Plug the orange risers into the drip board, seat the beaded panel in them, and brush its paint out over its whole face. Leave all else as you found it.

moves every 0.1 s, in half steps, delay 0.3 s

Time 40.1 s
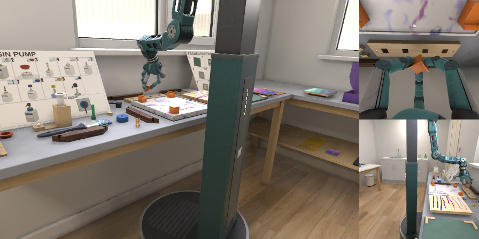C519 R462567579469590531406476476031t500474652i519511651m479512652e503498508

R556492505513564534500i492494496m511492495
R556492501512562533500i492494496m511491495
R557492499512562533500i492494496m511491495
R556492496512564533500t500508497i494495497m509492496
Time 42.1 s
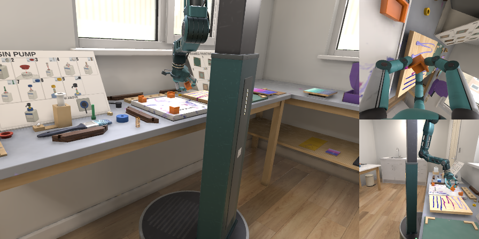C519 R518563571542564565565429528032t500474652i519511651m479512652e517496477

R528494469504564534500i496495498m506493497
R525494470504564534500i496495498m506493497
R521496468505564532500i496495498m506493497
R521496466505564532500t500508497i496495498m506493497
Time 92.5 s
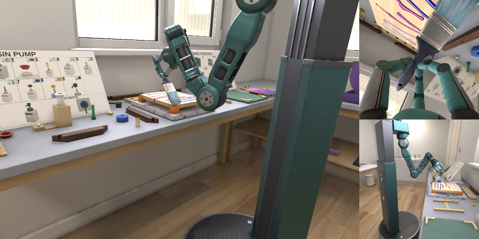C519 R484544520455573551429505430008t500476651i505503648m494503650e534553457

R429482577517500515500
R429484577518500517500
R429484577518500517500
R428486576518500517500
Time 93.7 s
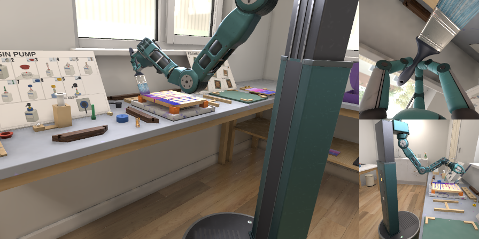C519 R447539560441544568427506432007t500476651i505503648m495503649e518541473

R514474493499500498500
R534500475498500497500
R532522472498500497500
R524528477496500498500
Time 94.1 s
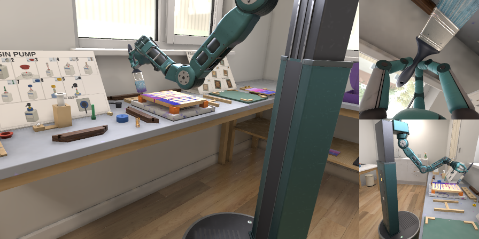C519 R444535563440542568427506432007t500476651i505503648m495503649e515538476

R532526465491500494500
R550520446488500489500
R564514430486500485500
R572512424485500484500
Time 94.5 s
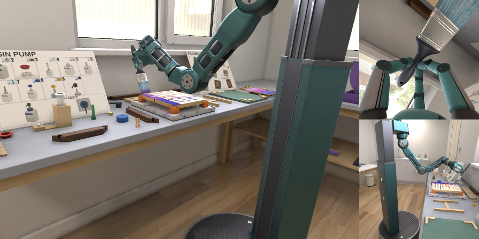C519 R450537558441545567427506432007t500476651i505503648m495503649e519542473

R575514420482500483500
R575516420482500483500
R575518420482500483500
R577516424482500483500
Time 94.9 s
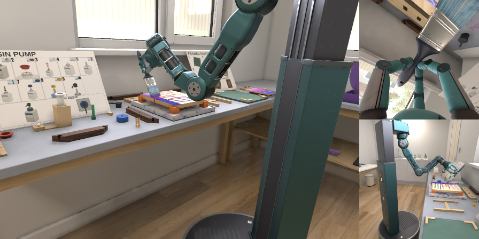C519 R463541545446556563427506432007t500476651i505503648m495503649e526548466

R582512446483500485500
R579506475488500489500
R538502511497500495500
R486498538505500504500
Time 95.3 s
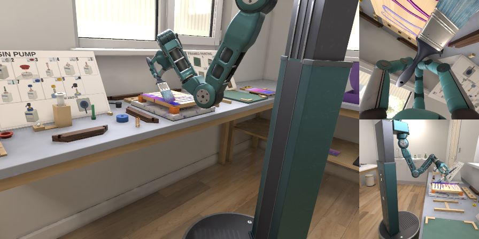C519 R478545529453569555428505431007t500476651i505503648m495503649e533552460

R447492558511500510500
R432486571516500513500
R426484577517500515500
R429484577518500517500
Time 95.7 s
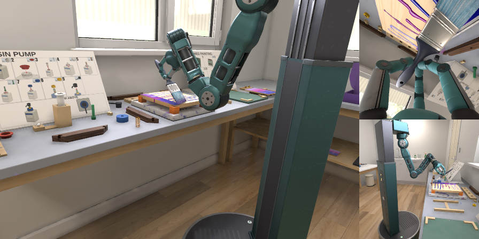C519 R486545529455572552428505430007t500476651i505503648m495503649e536553460

R429484577518500517500
R428486576518500517500
R428486576518500517500
R433488573517500515500
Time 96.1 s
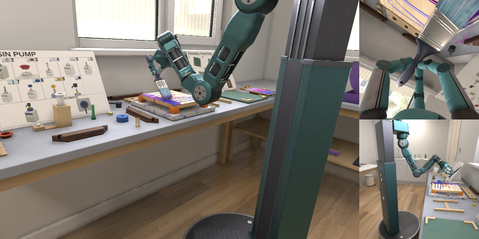C519 R472542544448561560428506431007t500476651i505503648m495503649e530549466

R446490557513500513500
R461494540508500509500
R474496526506500506500
R483494521
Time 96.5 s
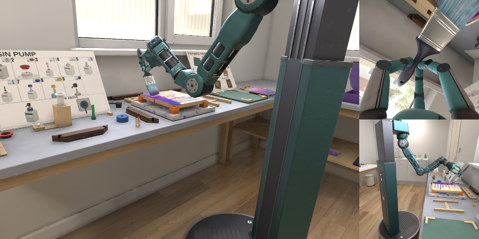C519 R457539560442548566427506432007t500476651i505503648m495503649e523544473

R492478517
R499462517
R502468511
hold
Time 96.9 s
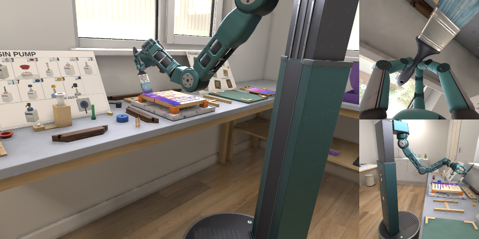C519 R451538567440542568427506432007t500476651i505503648m495503649e519540477

R499498498
hold
hold
hold
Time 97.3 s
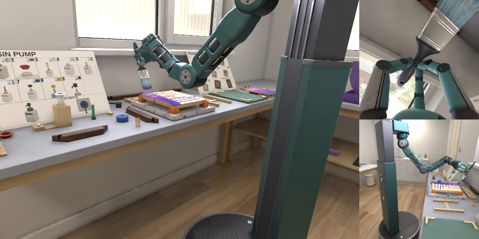C519 R451533569440542568427506432007t500476651i505503648m495503649e518538479

R531506496505490511500
R559514492510482522500
R559524488506486517500
R533526481500494507500
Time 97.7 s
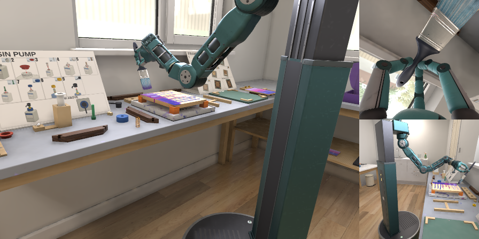C519 R450533569439542568427506431007t500476651i505503648m495503649e517538479

R531526463492498495500
R548522445488500489500
R565516431486500485500
R572512424483500485500
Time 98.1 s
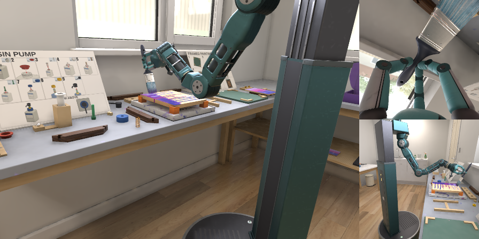C519 R460538566430534563433501426007t500476651i505503648m495503649e529546474

R575514420482500483500
R573516421482500483500
R573518421484500482500
R575516425482500483500
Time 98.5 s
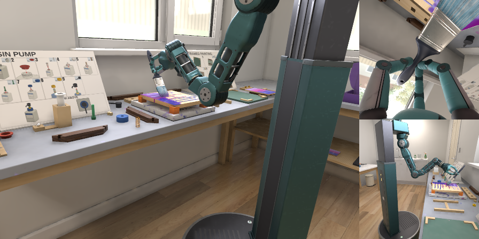C519 R474541551434547559433499426007t500476651i505503648m495503649e536551467

R582510446484500487500
R580504476488500489500
R538502511498500497500
R486500538505500504500
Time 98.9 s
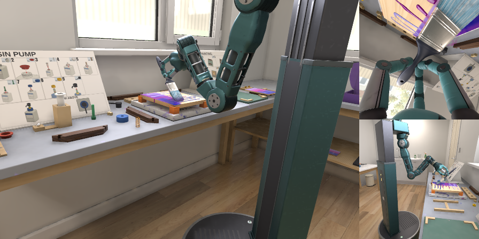C519 R489545535441561552433498426007t500476651i505503648m495503649e544555459

R447494558512500511500
R432488571516500513500
R428484576517500515500
R427484579517500515500
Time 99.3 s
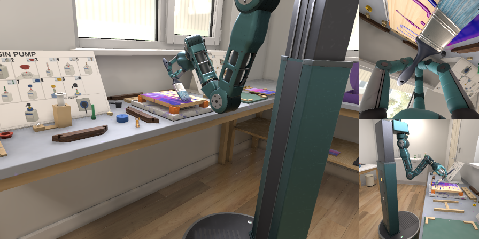C519 R494545539441562552433498426007t500476651i505503648m495503649e547556459

R429484577518500517500
R428486576518502517500
R428488576518502517500
R430488572517500515500
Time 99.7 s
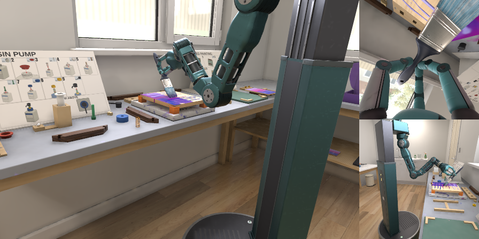C519 R479542555435549558433500426007t500476651i505503648m495503649e540553466

R445492558513500513500
R461494540510500508500
R474498526506500506500
R482494519
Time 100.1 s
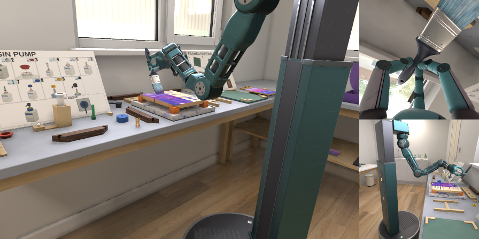C519 R465539570431535563433501426007t500476651i505503648m495503649e533548474

R490478518
R503462515
R530474506499500498500
R553498494498500497500
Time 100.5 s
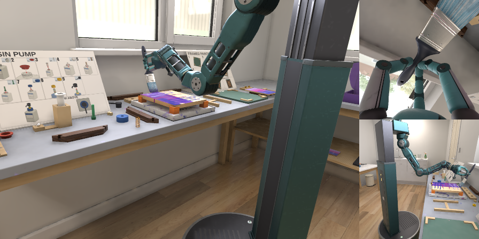C519 R460538575430530564433501426007t500476651i505503648m495503649e529544478

R549522487
R531528482496500498500
R533526466491500494500
R550520446487500487500
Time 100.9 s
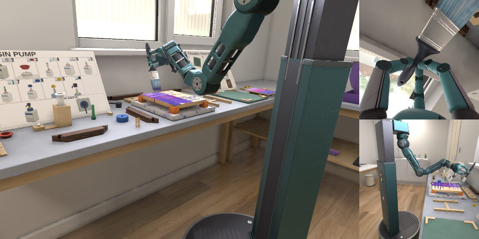C519 R466535576430532564433501426007t500476651i505503648m495503649e530544480

R564516430486500485500
R571512423485500484500
R575514420482500483500
R573516421482500483500
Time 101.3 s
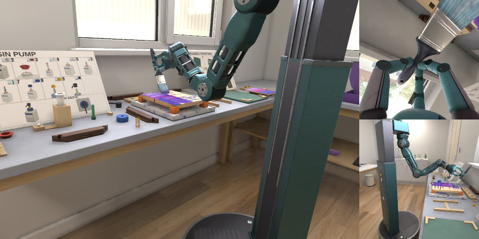C519 R475540568432540562433500426007t500476651i505503648m495503649e536549474

R573518421483500485500
R575516425483500485500
R582510446486500485500
R580504476488500489500
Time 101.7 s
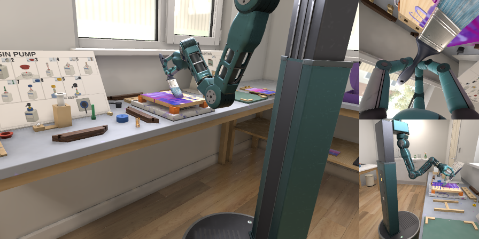C519 R490543551438555556433499426007t500476651i505503648m495503649e543553466

R538502511495500496500
R486500538505500504500
R447494561512500511500
R432486571516500513500
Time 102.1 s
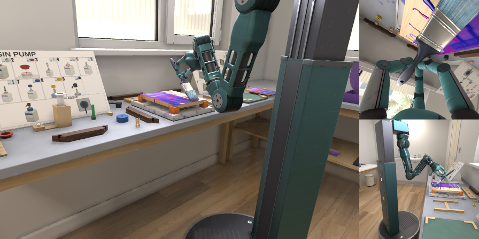C519 R506545542443565551432498426007t500476651i505503648m495503649e549556460

R428484576517500515500
R426484577518500517500
R429486577518500517500
R428486576518500517500
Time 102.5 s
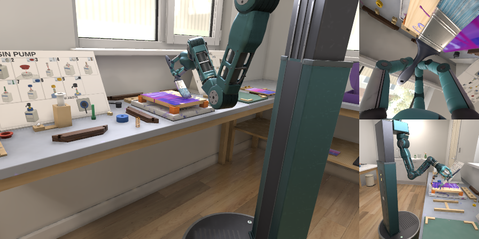C519 R495543555438556555433499426007t500476651i505503648m495503649e546554466

R428488576518500517500
R430488572517500515500
R445492558513500513500
R461494540510500508500
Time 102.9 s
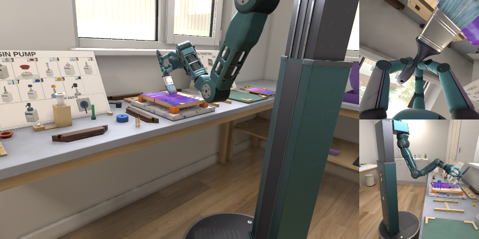C519 R481540571432542561433500426007t500476651i505503648m495503649e540550474

R476496525506502506500
R483494518
R490478518
R498462518
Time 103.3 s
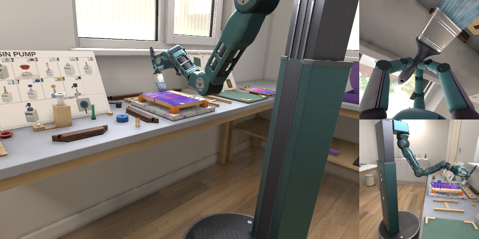C519 R470539582430531564433501426007t500476651i505503648m495503649e534545481

R502468513
R502486503
hold
hold
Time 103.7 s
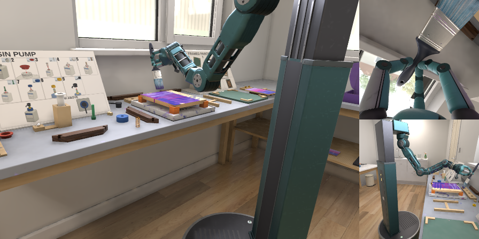C519 R468533586430530565433501426007t500476651i505503648m495503649e531542484

hold
hold
R530506495498496501500
R554514491498492501500
R552524488498492501500
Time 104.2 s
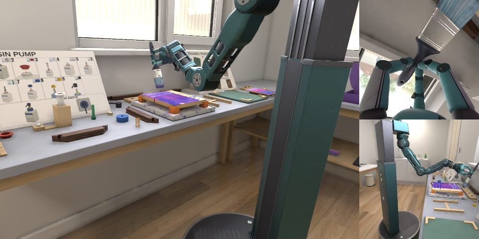C519 R469533586430530565433501426007t500476651i505503648m495503649e531541485

R531528485497496499500
R533526466491500494500
R548520445487500487500
R566514429486500485500
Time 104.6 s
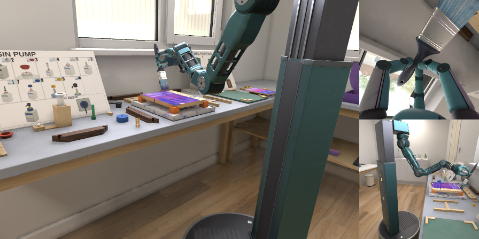C519 R476535584427530561436500424007t500476651i505503648m495503649e537545483

R574514423485500484500
R575514420483500485500
R573516421482500483500
R573516421482500483500
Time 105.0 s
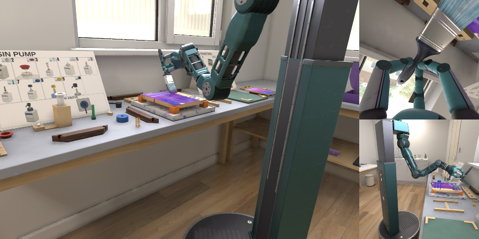C519 R486540574430540559436499424007t500476651i505503648m495503649e542549476

R575516425483498485500
R582512446484498487500
R582506475488500489500
R538500511496500498500
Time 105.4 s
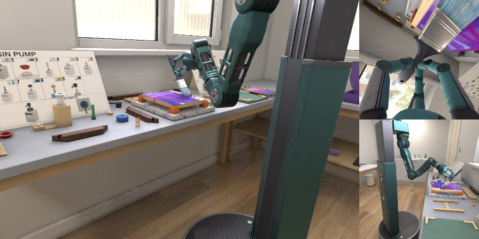C519 R501543558435555553435497424007t500476651i505503648m495503649e548554467

R486500538505500504500
R447494561512500511500
R430488572516500513500
R426484577517500515500
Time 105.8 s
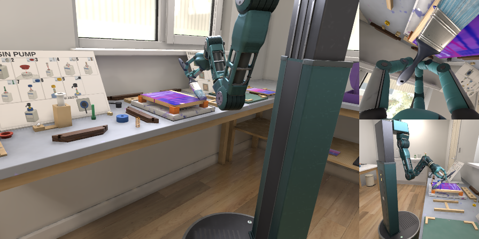C519 R515545551439563548435495424007t500476651i505503648m495503649e553555465

R426482577518500517500
R429484577518502517500
R429486577518502517500
R428488576518500517500
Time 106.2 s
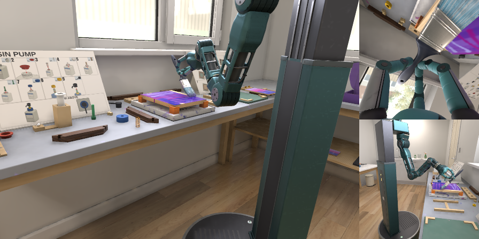C519 R502543565434553553436497423007t500476651i505503648m495503649e548552472

R430490572517500515500
R446492557513500513500
R461494540510502508500
R474496526506502506500
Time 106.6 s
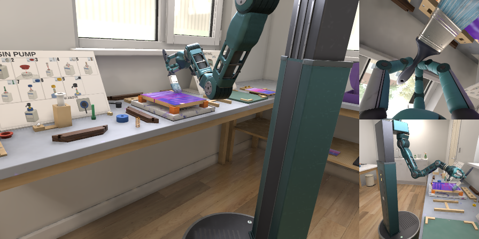C519 R488540581428538559436499423007t500476651i505503648m495503649e542548480

R482494519
R488478515
R495464510
R514472493499500498500
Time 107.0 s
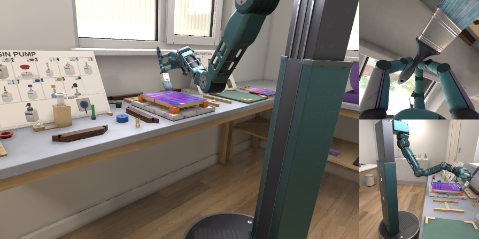C519 R478538591427529561436500423007t500476651i505503648m495503649e538543486

R534498475498500497500
R534522471498500497500
R524530477496500498500
R532526465493500493500
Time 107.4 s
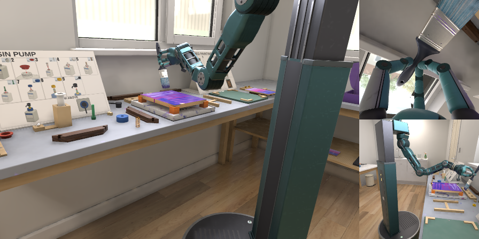C519 R478533592427529561436500423007t500476651i505503648m495503649e536541489

R550520446488500489500
R567514430484500487500
R572512424483500485500
R575514420482498483500
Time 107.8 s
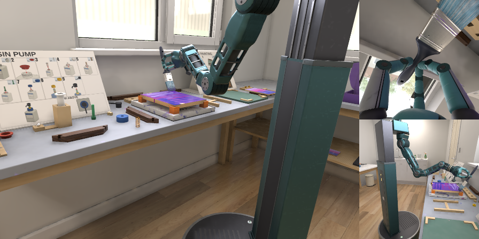C519 R484538586428533561436499423007t500476651i505503648m495503649e540546483

R573516421482498483500
R573518421482500483500
R573516421483500485500
R564512430486500485500
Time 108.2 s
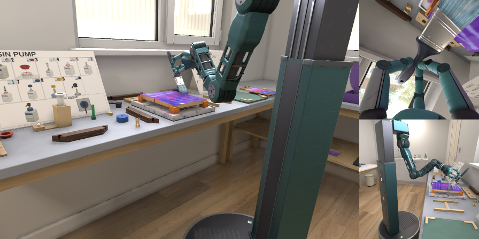C519 R499541571432547556435497424007t500476651i505503648m495503649e547551475

R551504443488498489500
R530488469493498493500
R512476490
R500478500
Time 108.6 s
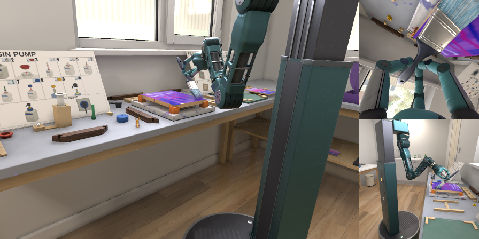C519 R514545555438561550435496424007t500476651i505503648m495503649e552554467

hold
hold
hold
R479498483
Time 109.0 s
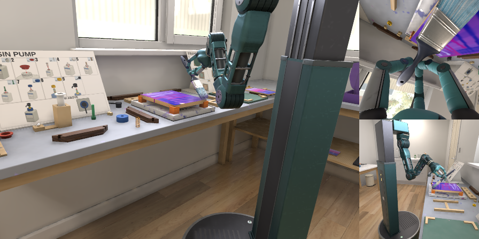C519 R518542551440564547435495424007t500476651i505503648m495503649e552554468

R455498460
R431496435
R417496420498500501500
R412494416499498503500
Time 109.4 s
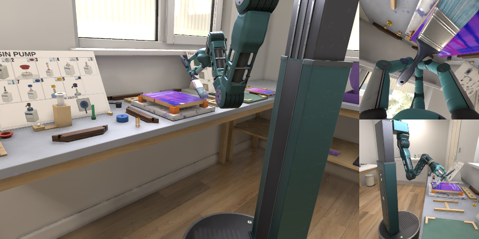C519 R516542550440564548435495424007t500476651i505503648m495503649e552554468

R415496421
R432496437
R451500453
R473518477
